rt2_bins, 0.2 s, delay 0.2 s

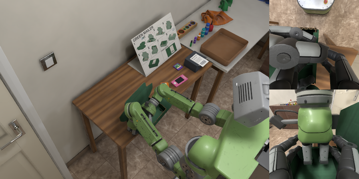R 502 97 873, -6 94 -34, 100 6 0, 76, tips 18 -46 146, 18 46 147, -18 44 146, -18 -48 146. L 505 97 813, 1 -13 -99, -6 99 -13, 3, tips 18 12 144, 18 -8 142, -18 -8 141, -18 12 144. Base. Camera -10 659 2182, 42 -45 -79, -72 -69 0

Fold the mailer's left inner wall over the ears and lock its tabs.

0 128 128 128 128 128 128 101 128 128 128 128 128 128 128 130 129 128 129 128 128 128 128 128 128 128 255 128 128 128 128 128 128 128 128 128 128 128 128 128 128 128
